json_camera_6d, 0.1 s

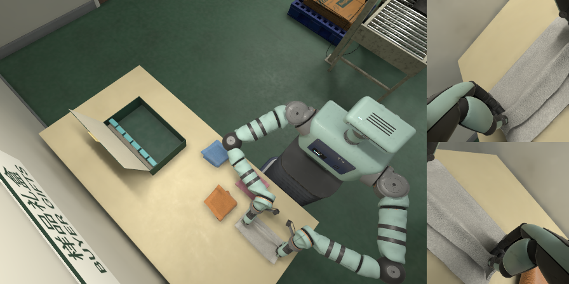R 171 372 1189, 4 29 96, -69 70 -18, 0, tips 12 35 103, 16 47 105, 3 46 103. L 313 498 1146, 5 29 96, 69 -70 18, 0, tips 12 -35 103, 15 -48 104, 4 -47 104. Base. Camera 1257, 7 -41 -91
{"right": {"position": [0.171, 0.372, 1.189], "rotation": [0.725, 0.650, -0.228, -0.688, 0.703, -0.181], "gripper": 0.000, "thumb": [0.012, 0.035, 0.103], "index": [0.016, 0.047, 0.105], "middle": [0.003, 0.046, 0.103]}, "left": {"position": [0.313, 0.498, 1.146], "rotation": [-0.721, -0.652, 0.233, 0.691, -0.701, 0.176], "gripper": 0.000, "thumb": [0.012, -0.035, 0.103], "index": [0.015, -0.048, 0.104], "middle": [0.004, -0.047, 0.104]}, "base": [0.000, 0.000, 0.000]}

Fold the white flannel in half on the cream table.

{"right": {"position": [0.169, 0.375, 1.197], "rotation": [0.725, 0.650, -0.228, -0.688, 0.704, -0.180], "gripper": 0.000, "thumb": [0.016, 0.058, 0.091], "index": [0.017, 0.030, 0.097], "middle": [0.004, 0.041, 0.101]}, "left": {"position": [0.311, 0.502, 1.152], "rotation": [-0.722, -0.651, 0.234, 0.690, -0.703, 0.174], "gripper": 0.000, "thumb": [0.016, -0.058, 0.091], "index": [0.017, -0.032, 0.097], "middle": [0.004, -0.041, 0.101]}, "base": [0.000, 0.000, 0.000]}
